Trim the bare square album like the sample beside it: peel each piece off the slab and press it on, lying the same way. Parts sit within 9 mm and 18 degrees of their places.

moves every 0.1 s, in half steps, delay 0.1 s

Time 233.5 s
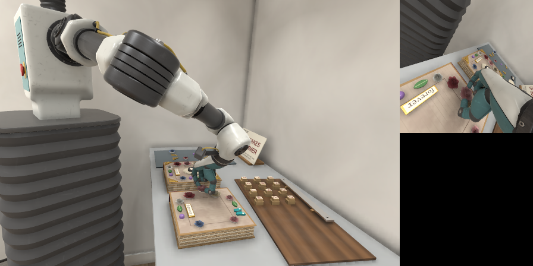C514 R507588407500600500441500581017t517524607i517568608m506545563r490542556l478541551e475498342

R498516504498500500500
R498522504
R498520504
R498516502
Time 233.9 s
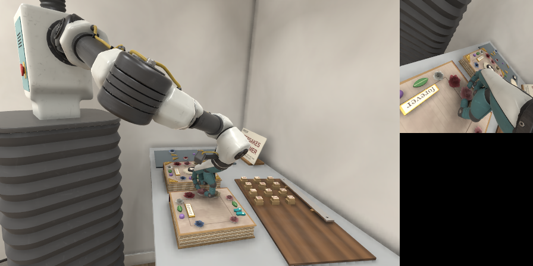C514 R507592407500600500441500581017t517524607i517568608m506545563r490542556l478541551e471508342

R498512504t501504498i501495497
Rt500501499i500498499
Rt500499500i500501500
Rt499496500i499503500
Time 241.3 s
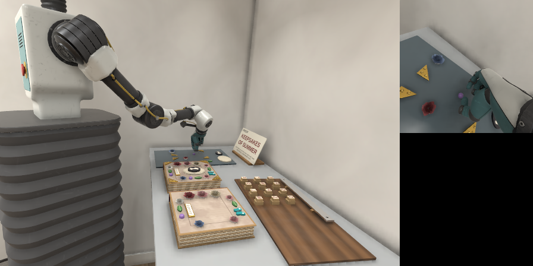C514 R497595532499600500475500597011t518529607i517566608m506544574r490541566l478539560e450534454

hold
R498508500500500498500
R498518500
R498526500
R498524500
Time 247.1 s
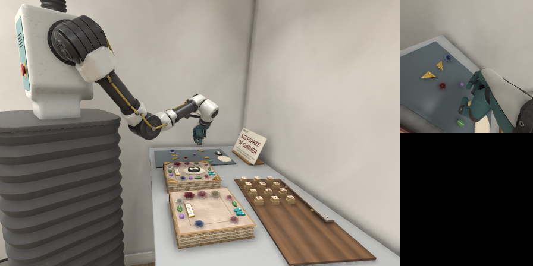C514 R501580514500600500467500594011t517528606i518566608m506544574r490540566l479539560e450543444

hold
B500500501
B498498507
B493496518
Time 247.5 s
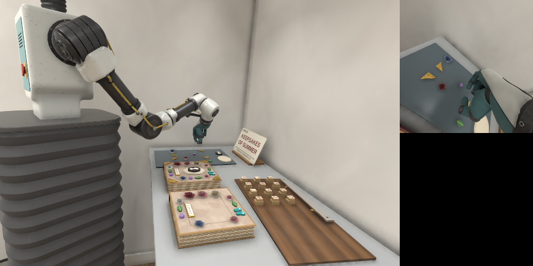C514 R500579514500600500466500594011t517528606i518566608m506544574r490540566l479539560e451543444

R496496498 B488492532
B484489545
B480486557
B477484566
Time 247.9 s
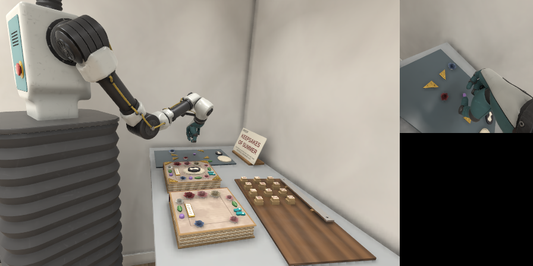C514 R490579519500600500458500591011t517528606i518566608m506544574r490540566l479539560e448543444

B475481573
B474480577
B473480579
B473480580
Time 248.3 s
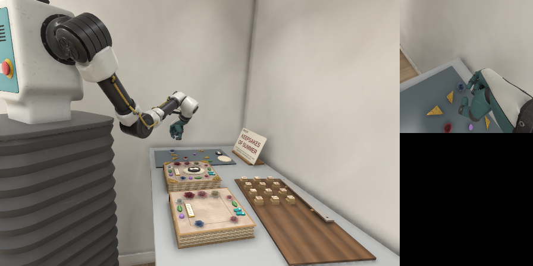C514 R468579526500600500439500580011t517528606i518566608m506544574r490540566l479539560e443543444

B474481576
B477483569
B479484562
B483487551
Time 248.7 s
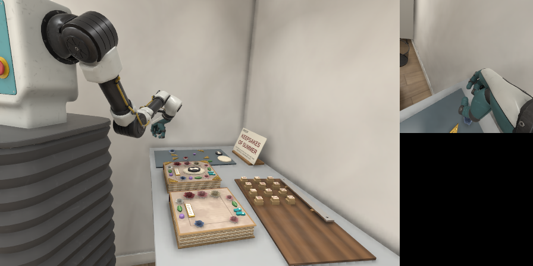C514 R442579528500600500423500563011t517528606i518566608m506544574r490540566l479539560e436543443

B486490540
B491494527
B495497512
hold
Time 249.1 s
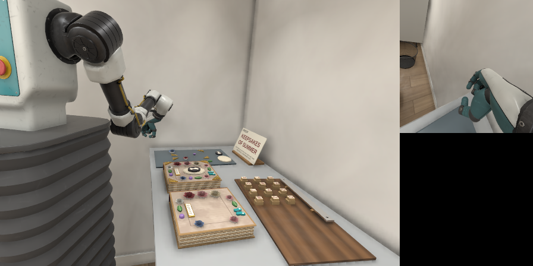C514 R433579527500600500418500557011t517528606i518566608m506544574r490540566l479539560e433543442

hold
hold
hold
hold
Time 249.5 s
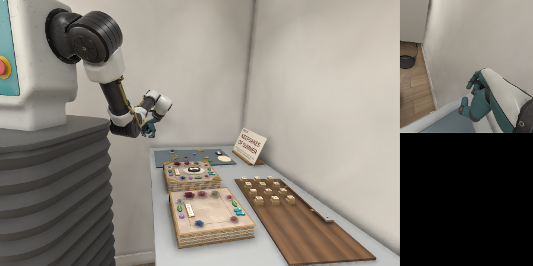C514 R433579528500600500418500557011t517528606i518566608m506544574r490540566l479539560e434543442

hold
hold
hold
hold
Rt500498503i499503504
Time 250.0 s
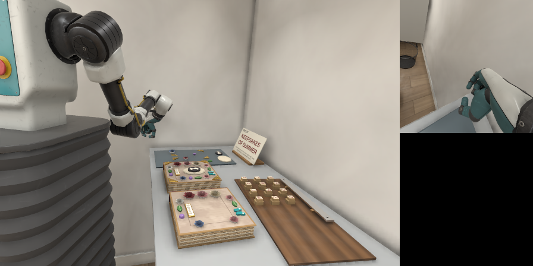C514 R433579527500600500418500557011t517528606i518566608m506544574r490540566l479539560e434543442

Rt501490512i498513513
Rt501475518i497528517
Rt499469515i498531512
Rt498471506i500525503
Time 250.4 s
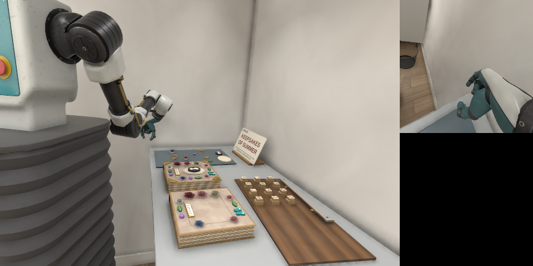C514 R433579528500600500418500557038t518512622i515587624m506544574r490540566l479539560e434543442

Rt497483499i501513498
Rt498491498
hold
R500496498t499504501i500497501
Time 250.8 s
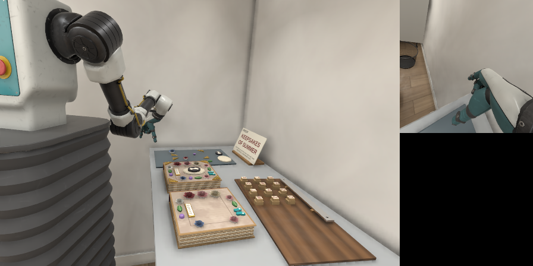C514 R433579528500600500418500557072t515488623i515606624m506544574r490540566l479539560e434543442

R514498499500506500500t500511501i500488502
R534498501500514500500t500515501
R572502501500528500500t500512500i500487500
R606504502500540500500t500510500i500490500
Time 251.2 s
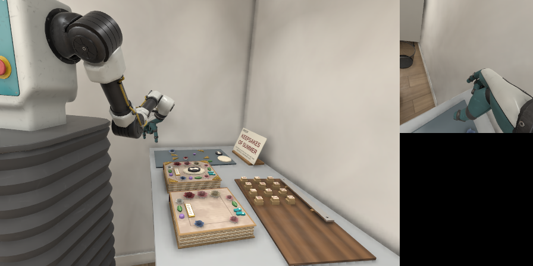C514 R438579528500600500422500562053t515501625i515594626m506544574r490540566l479539560e436543441

R628506503500548500500t500512500i500489500
R636504507502550500500t500513500i500488500
R634504507502550498500t500511500i500489500
R634504505500550498500t500509500i500489500
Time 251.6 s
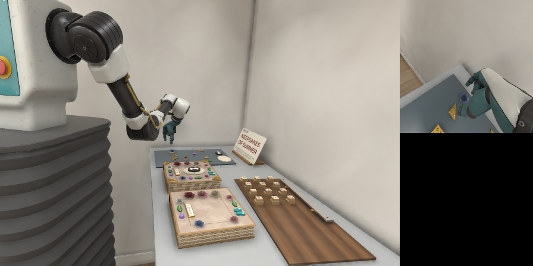C514 R464581529499600500446500584032t515515625i515580626m506544574r490540566l479539560e450544438

R632504505500552498500t500508500i500488500
R628504505502550498500t500509500i500494500
R602508504502540498500t500503500i500495500
R572512501502528498500t500504500
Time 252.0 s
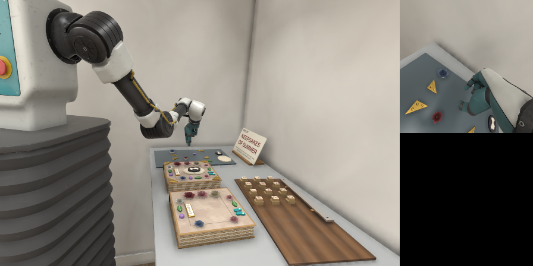C514 R491583530500600500478500598017t515525625i515569626m506544574r490540566l479539560e463541436

R534516501500514500500t500503499i500494499m500500499l500500499
R510518500t500502500i500499500m499500500l500500499
R498516498m499500500l501500500
R496512498502500498500m500500501
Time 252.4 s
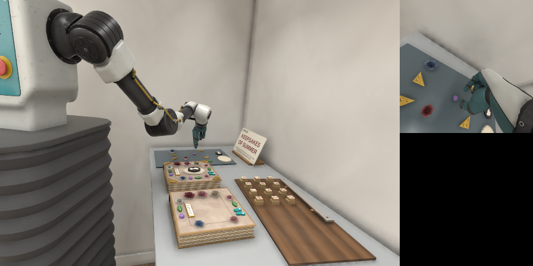C514 R498587531499600500487500599012t515527624i516565625m506544574r490540566l478539559e466539437

R496506498
hold
hold
hold
R496496498500500494500
